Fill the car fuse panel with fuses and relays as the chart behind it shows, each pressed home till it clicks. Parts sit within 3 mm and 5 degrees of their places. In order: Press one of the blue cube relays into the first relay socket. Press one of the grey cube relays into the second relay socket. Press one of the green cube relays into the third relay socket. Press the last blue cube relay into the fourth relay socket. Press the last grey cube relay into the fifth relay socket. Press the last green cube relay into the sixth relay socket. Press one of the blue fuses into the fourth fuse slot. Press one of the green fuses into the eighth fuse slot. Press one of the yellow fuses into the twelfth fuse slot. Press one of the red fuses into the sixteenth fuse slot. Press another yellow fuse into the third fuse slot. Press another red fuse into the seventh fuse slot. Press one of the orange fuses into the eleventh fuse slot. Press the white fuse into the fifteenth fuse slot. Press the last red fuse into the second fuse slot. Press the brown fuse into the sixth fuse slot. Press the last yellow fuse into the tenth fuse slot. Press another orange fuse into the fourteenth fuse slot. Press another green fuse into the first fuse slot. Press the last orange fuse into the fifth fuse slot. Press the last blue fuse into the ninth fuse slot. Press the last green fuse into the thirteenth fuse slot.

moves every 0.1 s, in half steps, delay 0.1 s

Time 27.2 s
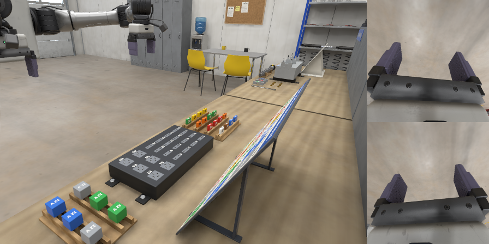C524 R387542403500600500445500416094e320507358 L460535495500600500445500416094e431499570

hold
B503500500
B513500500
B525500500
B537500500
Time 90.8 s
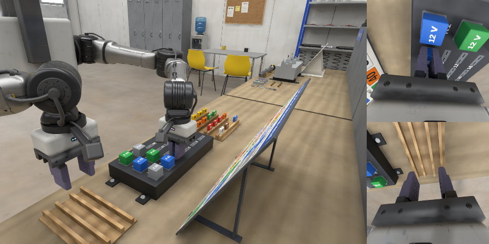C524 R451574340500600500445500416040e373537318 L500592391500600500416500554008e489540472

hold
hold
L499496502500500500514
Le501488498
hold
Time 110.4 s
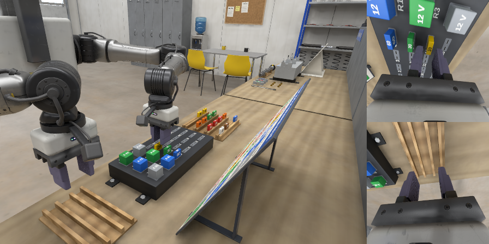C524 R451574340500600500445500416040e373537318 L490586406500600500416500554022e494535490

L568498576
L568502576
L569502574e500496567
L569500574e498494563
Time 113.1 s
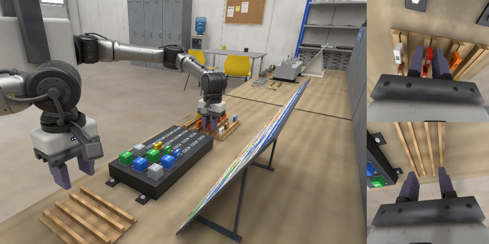C524 R451574340500600500445500416040e373537318 L531598452500600500416500554022e492541523

hold
hold
hold
hold
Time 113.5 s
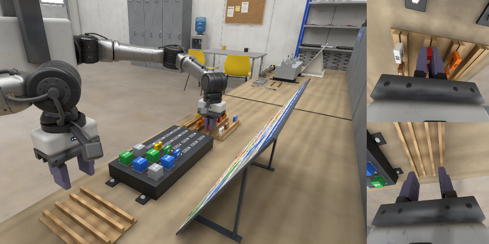C524 R451574340500600500445500416040e373537318 L531598452500600500416500554008e492541523

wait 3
L498476499e501482503
L493454493
L471444475
L445450453
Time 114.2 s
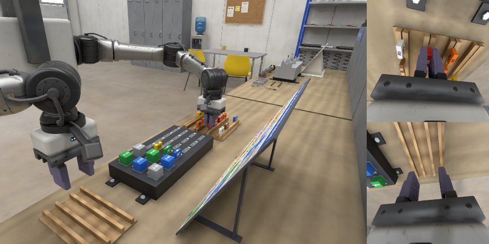C524 R451574340500600500445500416040e373537318 L530592451500600500416500554008e492537523

L428464438
L422480432
L419492430e506494457
L418498431e506496449
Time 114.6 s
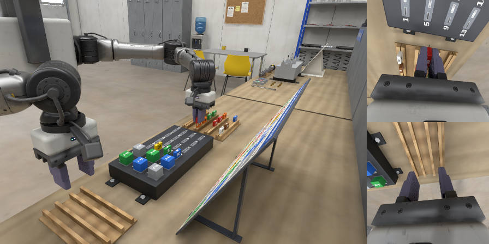C524 R451574340500600500445500416040e373537318 L514585437500600500416500554008e494535515

L418500431e505500444
L418502431e504500438
L419500430
L421500431
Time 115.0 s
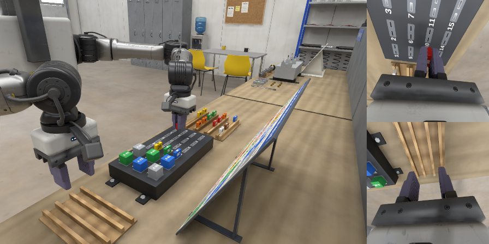C524 R451574340500600500445500416040e373537318 L496585422500600500416500554008e495535501

L423500435
L429504441
L447512457
L469518474
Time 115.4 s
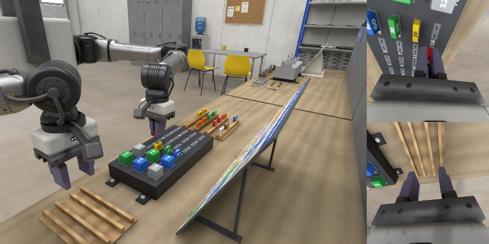C524 R451574340500600500445500416040e373537318 L480586408500600500416500554008e493536488

L489514488
hold
hold
hold
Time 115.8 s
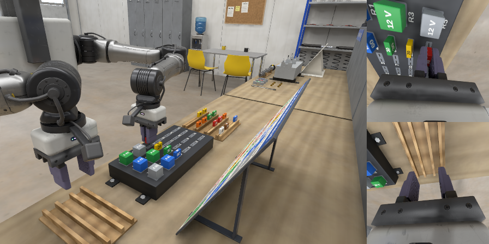C524 R451574340500600500445500416040e373537318 L478588406500600500416500554008e493537486

L499502502
L499504502
L500506500
L500508500
L500512500
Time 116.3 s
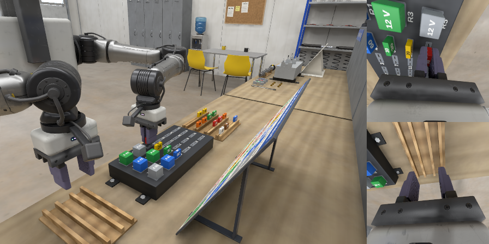C524 R451574340500600500445500416040e373537318 L478589406500600500416500554008e493538486

L500514500
hold
hold
hold
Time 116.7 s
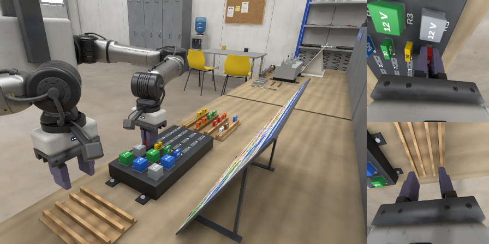C524 R451574340500600500445500416040e373537318 L478591406500600500416500554008e493539486

L500514500e499498497
L500522500
L500526500
L499528502
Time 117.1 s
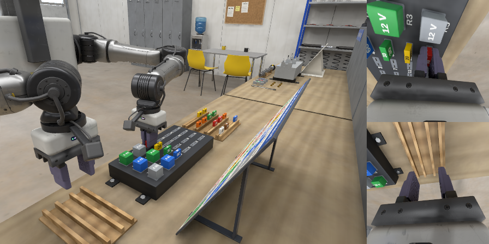C524 R451574340500600500445500416040e373537318 L478592406500600500416500554008e493539486

L499528502
hold
hold
L499516502
L499504502
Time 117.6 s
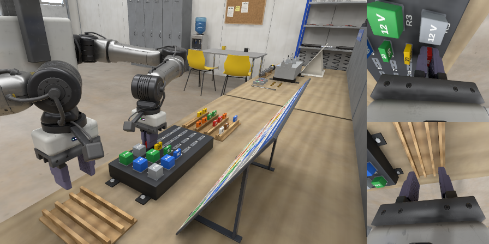C524 R452574340500600500445500416040e373537318 L478592406500600500416500554008e493539486

L500500500
L500496500
hold
hold
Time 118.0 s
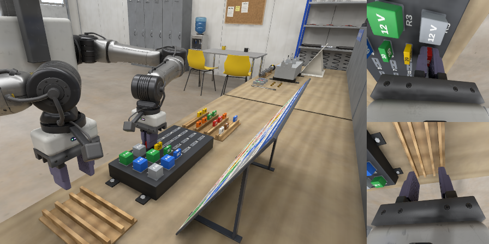C524 R451574340500600500445500416040e373537318 L478592406500600500416500554008e493539486

L500496500500500500514
hold
hold
hold
hold
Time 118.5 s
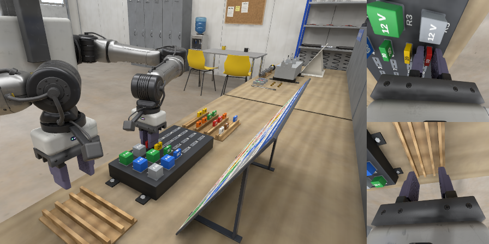C524 R451574340500600500445500416040e373537318 L478592406500600500416500554022e493539486

hold
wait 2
L503482507
L508464517
L525468542
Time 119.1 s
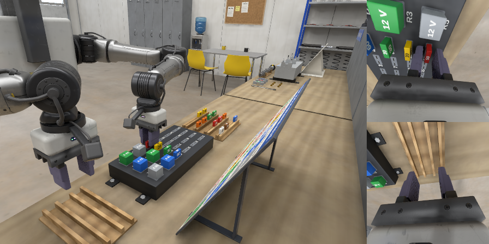C524 R451574340500600500445500416040e373537318 L479588407500600500416500554022e493537488

L540484571
L549494588
L550500589e502492594
L551502587
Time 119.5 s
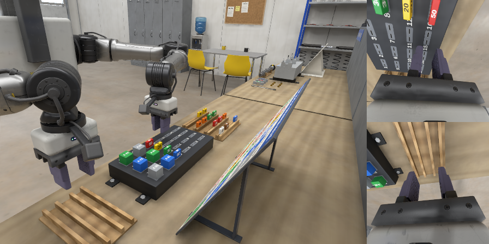C524 R451574340500600500445500416040e373537318 L488586424500600500416500554022e495535506

L551500587
L552500590
L552502590
L550500589
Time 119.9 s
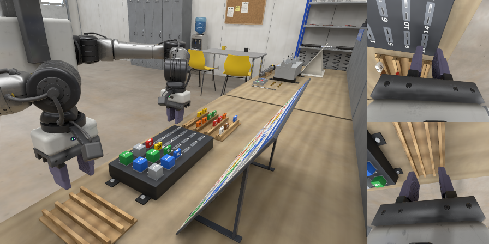C524 R451574340500600500445500416040e373537318 L500586444500600500416500554022e492535525

L550500589e477494578
L550500589e476490568
L550500589
L550500589
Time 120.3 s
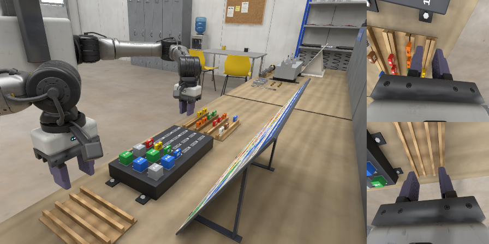C524 R451574340500600500445500416040e373537318 L512586466500600500416500554022e486534541

L551502587
L549506583
L544512576
L531520553
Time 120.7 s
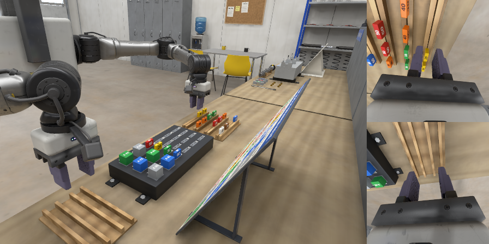C524 R451574340500600500445500416040e373537318 L521587481500600500416500554022e480535552

L517524530
L507516511
hold
hold
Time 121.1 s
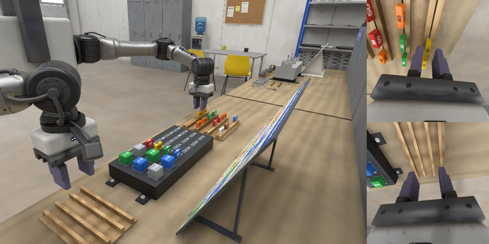C524 R451574340500600500445500416040e373537318 L523590485500600500416500554022e479536554

hold
L500512500
L500526500
L500536500502500501500
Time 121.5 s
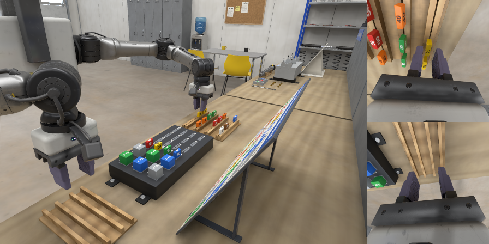C524 R451574340500600500445500416040e373537318 L523593486500600500416500554022e479536554

L500536500
L500524500
hold
hold
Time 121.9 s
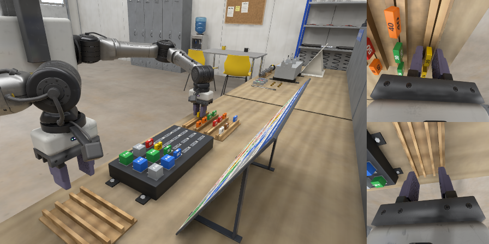C524 R451574340500600500445500416040e373537318 L523598486500600501416499554022e479538553

hold
L498500499500500500478
hold
L500500500
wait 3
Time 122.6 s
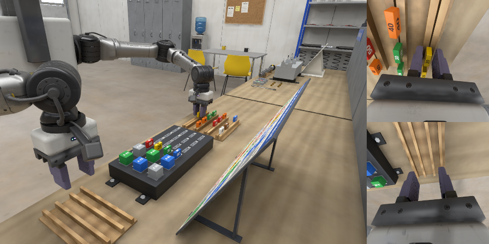C524 R451574340500600500445500416040e373537318 L523598486500600501416499554022e479538553

hold
hold
hold
hold
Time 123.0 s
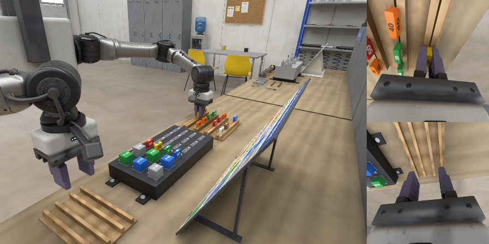C524 R451574340500600500445500416040e373537318 L523598486500600501416499554008e479538553

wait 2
L499476497e502484501
L498452489e502482497
L492444460e513486480
L486452425e528488452
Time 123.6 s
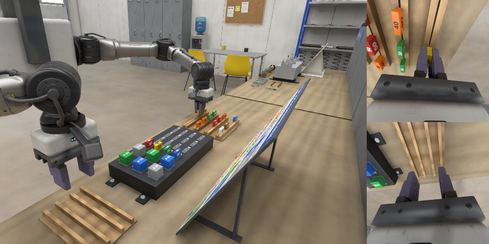C524 R451574340500600500445500416040e373537318 L522590482500600500416499554008e481535551

L482466401e536490435
L478480393
L478492393
L478498393
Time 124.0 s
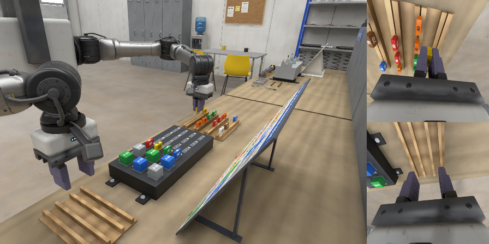C524 R451574340500600500445500416040e373537318 L518585462500600501416499554008e489534535

L479500392
L479500392498500499500
L479500392e517496406
L478500393
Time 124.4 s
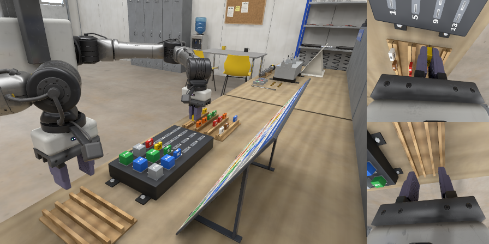C524 R451574340500600500445500416040e373537318 L514585439500600500416500554008e494534515

L479500392
L478502393
L478502396
L480504404
